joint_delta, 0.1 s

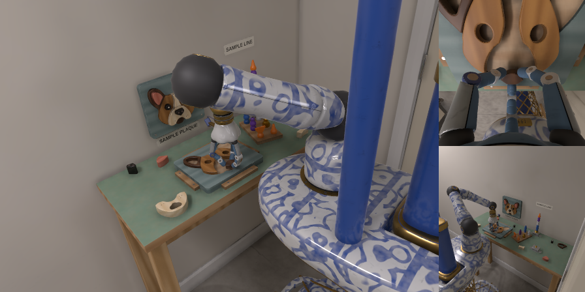R joints -71 62 -79 132 75 64 70, 389 52 45, 0 -1 -100, -57 -82 1, 25, tips 0 -20 146, 17 10 146, -18 10 146. Torso joints 579. Base. Camera -245 599 622, 66 -54 -52, -68 -72 -12

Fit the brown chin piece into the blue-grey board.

R501502504499503498500485t500505498i492497497m508495497
